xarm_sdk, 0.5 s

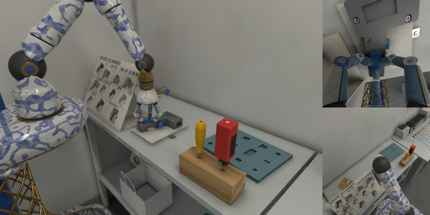R 431 -157 849, 0 0 -100, -71 -71 -1, 17, tips 0 -18 131, 14 8 131, -14 8 131. Base. Camera -65 -868 1303, 57 71 -42, 77 -64 -5
arm.set_servo_cartesian([430.7, -156.9, 849.2, -179.7, 0.0, -45.1])
arm.set_gripper_position(104)
arm.move_thumb(0.0, -17.6, 131.0)
arm.move_index(14.1, 8.3, 130.9)
arm.move_middle(-13.9, 8.2, 130.7)
base.move(0.0, 0.0, 0.0)

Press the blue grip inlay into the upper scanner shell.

arm.set_servo_cartesian([430.3, -156.9, 829.9, -179.6, 0.0, -45.1])
arm.set_gripper_position(0)
arm.move_thumb(0.0, -6.4, 124.7)
arm.move_index(-0.4, 0.1, 120.6)
arm.move_middle(0.3, -0.1, 120.3)
base.move(0.1, 0.3, 0.0)
